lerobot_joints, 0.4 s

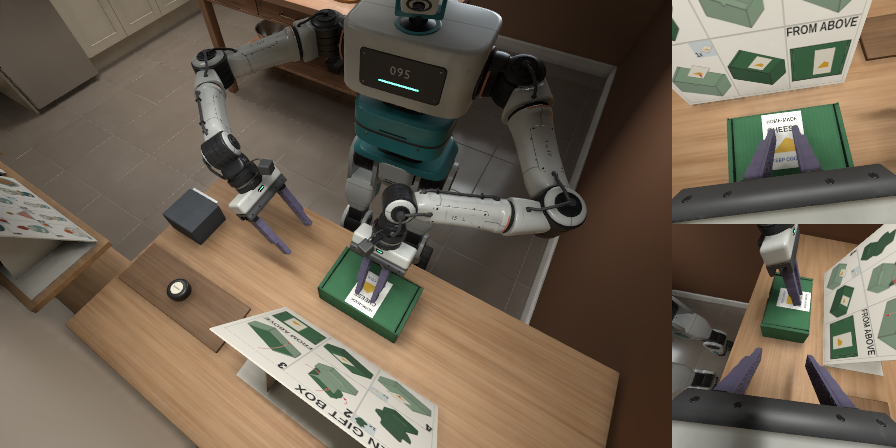R joints 84 44 -84 91 110 -67 -45, 512 -87 152, 2 57 -82, 100 -4 0, 80. L joints 73 33 -77 102 58 -86 62, 542 120 90, 38 -3 -93, -8 -100 0, 30. Torso joints 389. Base. Camera 824 215 850, -46 -28 -84, -47 88 -3
{"right_j1.pos": 84.2, "right_j2.pos": 43.6, "right_j3.pos": -83.5, "right_j4.pos": 90.7, "right_j5.pos": 110.1, "right_j6.pos": -66.6, "right_j7.pos": -45.2, "right_grip.pos": 63, "left_j1.pos": 73.3, "left_j2.pos": 33.1, "left_j3.pos": -76.9, "left_j4.pos": 102.3, "left_j5.pos": 57.5, "left_j6.pos": -86.1, "left_j7.pos": 61.9, "left_grip.pos": 24, "t1.pos": 388.7, "forward.pos": 0.0, "left.pos": 0.0, "turn_left.pos": 0.0}

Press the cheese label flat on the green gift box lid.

{"right_j1.pos": 84.2, "right_j2.pos": 43.5, "right_j3.pos": -83.5, "right_j4.pos": 90.6, "right_j5.pos": 110.1, "right_j6.pos": -66.6, "right_j7.pos": -45.2, "right_grip.pos": 63, "left_j1.pos": 72.4, "left_j2.pos": 35.5, "left_j3.pos": -76.5, "left_j4.pos": 109.3, "left_j5.pos": 57.4, "left_j6.pos": -88.5, "left_j7.pos": 65.6, "left_grip.pos": 24, "t1.pos": 388.6, "forward.pos": 0.0, "left.pos": 0.0, "turn_left.pos": 0.0}
